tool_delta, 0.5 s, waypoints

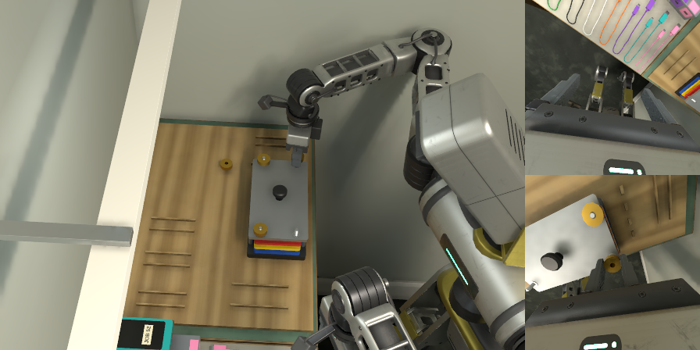R 125 1169 1049, 1 100 0, 17 -1 98, 27. L 164 1028 487, 0 100 0, -31 0 95, 110. Base. Camera 2103, 3 76 65, 100 -4 0

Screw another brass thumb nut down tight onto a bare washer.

R500500511500500501473 B500500500
